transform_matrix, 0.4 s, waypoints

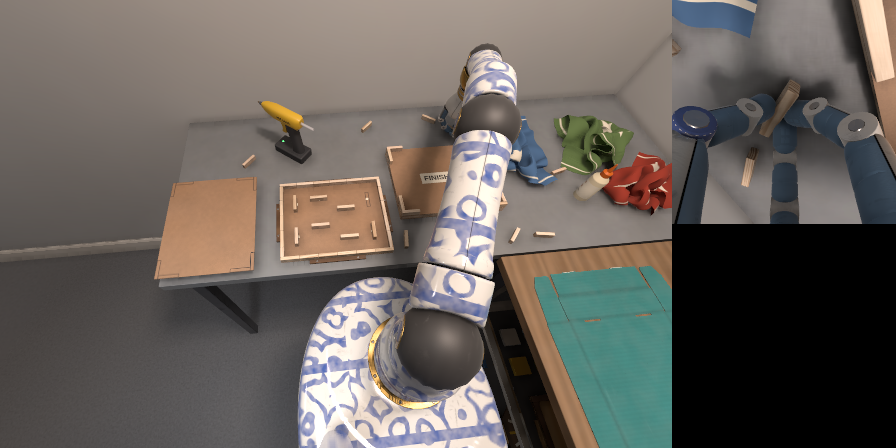R 689 -281 23, 18 -9 -98, -56 81 -17, 6, tips 0 -15 147, 6 5 146, -8 5 145. Base. Head -6 60. Camera 7 144 703, 49 -5 -87, -10 -100 0
matrix: -0.806 -0.565 0.177 0.689 -0.584 0.807 -0.085 -0.281 -0.094 -0.172 -0.981 0.023; gripper: 0.006; thumb: 0.000 -0.015 0.147; index: 0.006 0.005 0.146; middle: -0.008 0.005 0.145
base: 0.000 0.000 0.000
head: -0.099 1.052

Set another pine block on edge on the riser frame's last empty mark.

matrix: -0.808 -0.560 0.180 0.664 -0.580 0.810 -0.084 -0.243 -0.099 -0.172 -0.980 0.079; gripper: 0.000; thumb: 0.000 -0.009 0.144; index: 0.004 -0.001 0.144; middle: -0.005 0.002 0.143
base: 0.000 -0.001 0.000
